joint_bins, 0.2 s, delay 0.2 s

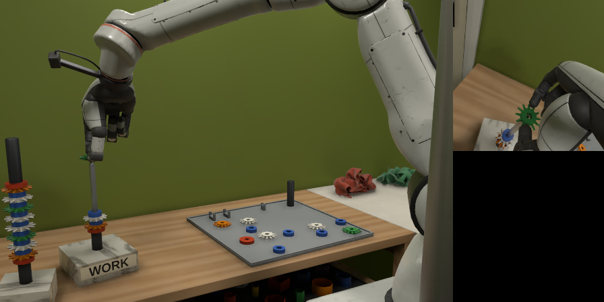R joints -45 18 87 -48 55 55, 601 441 252, 5 14 -99, 100 -8 4, 22, tips 24 37 155, 24 97 156, 9 63 94, -14 60 83, -31 58 76. Torso joints 460. Base. Camera -384 588 448, 89 -42 -19, -43 -90 -1

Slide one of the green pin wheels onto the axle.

128 129 130 128 125 131 34 128 128 128 128 128 128 128 128 128 128 128 128 128 128 128 128 128 128 128
